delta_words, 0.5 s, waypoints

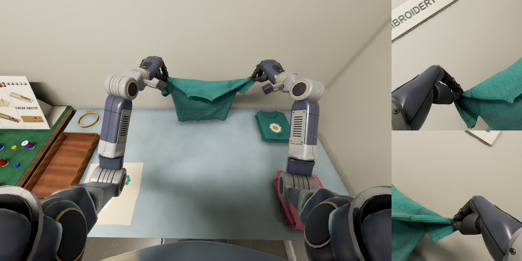R 251 381 545, -23 79 57, -16 -61 78, 0, tips 12 43 124, 20 47 124, 3 54 127, -12 47 122, -27 48 109. L -129 366 539, 23 80 56, -18 60 -78, 0, tips 10 -43 124, 21 -45 124, 4 -55 127, -13 -47 121, -28 -49 109. Base. Head 0 55. Camera 734, 0 82 57, 100 0 0

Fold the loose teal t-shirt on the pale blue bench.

R left 1 down 59 near 57 tipnear 5 ccw 3 tipright 1t505516494i500493497m501493497l500500500 L down 59 near 61 tipnear 5 cw 3 tipleft 1 open 1t506484494i499506498m501509496r500500500l500500500 B500500500
